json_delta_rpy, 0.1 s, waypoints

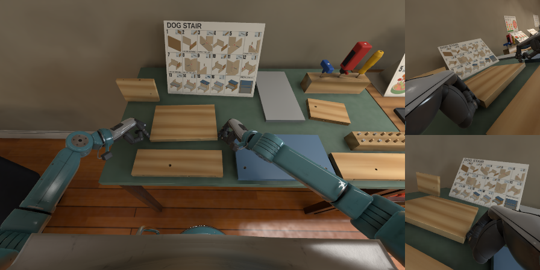R 498 -64 821, 14 55 -82, 99 0 16, 0, tips 21 44 80, 17 50 125, 6 44 75. L 494 226 823, 15 -55 -82, -86 33 -39, 0, tips 21 -44 80, 18 -43 123, 6 -44 74. Base. Camera 134 1 1367, 56 1 -83, 2 -100 0

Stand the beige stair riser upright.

{"right": {"position": {"x": -0.6, "y": 10.1, "z": 10.3}, "rotation": {"roll": 0.8, "pitch": -0.3, "yaw": 0.7}, "thumb": {"thumb_x": 0.1, "thumb_y": -0.1, "thumb_z": -0.3}, "index": {"index_x": -0.3, "index_y": 0.4, "index_z": 0.1}, "middle": {"middle_x": 0.0, "middle_y": 0.0, "middle_z": -0.1}}, "left": {"position": {"x": 0.4, "y": -4.6, "z": 10.5}, "rotation": {"roll": -0.6, "pitch": -0.4, "yaw": -0.3}, "thumb": {"thumb_x": 0.1, "thumb_y": -0.6, "thumb_z": -0.3}, "index": {"index_x": -1.1, "index_y": -6.3, "index_z": 2.3}, "middle": {"middle_x": 0.2, "middle_y": 0.0, "middle_z": 0.2}}, "base": {"forward": 0.5, "left": 0.3, "turn_left": 0.0}}
